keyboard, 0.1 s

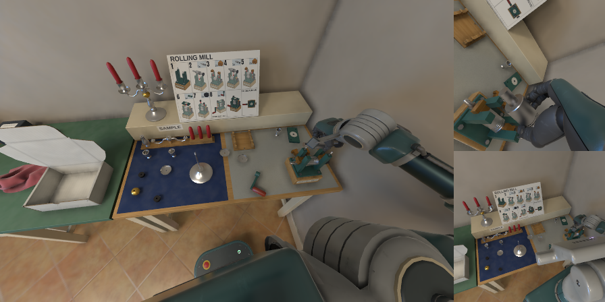R 347 437 344, 33 94 5, -11 -1 99, 31, tips 15 24 124, 24 69 125, 6 70 125, -10 43 56, -22 42 51. Camera 664, 0 82 58, 100 0 0

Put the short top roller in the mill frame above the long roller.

> d4 f4 x15
